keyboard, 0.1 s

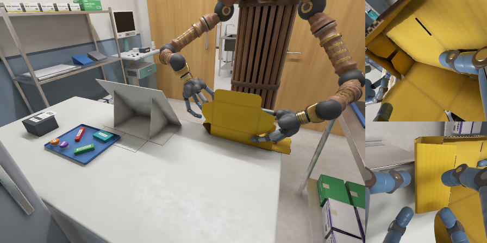R 105 448 846, 50 83 -25, 21 -39 -89, 67, tips 0 -43 179, 43 0 179, 0 43 179, -42 0 179. L 328 500 713, -77 55 32, 51 83 -21, 116, tips 0 39 180, 101 -7 179, 0 -97 179, -63 -5 180. Base. Camera 549, -2 52 86, 100 4 0

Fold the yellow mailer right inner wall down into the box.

R> a5 f4 w2 k2 l4 x1 L> z15
